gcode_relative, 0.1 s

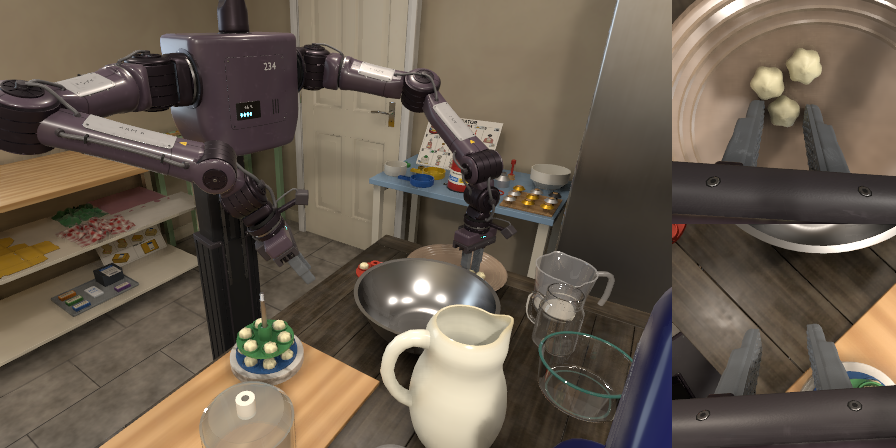R 438 -121 153, 27 46 -85, 87 -50 0, 35. L 567 331 24, 0 0 -100, -18 -98 0, 30. Base. Camera 1023 -602 618, -65 63 -43, 70 72 0

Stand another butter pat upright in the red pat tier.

T2 G91 G1 X0.0 Y0.0 Z0.0 A0.0 B0.0 C0.0 S26.2
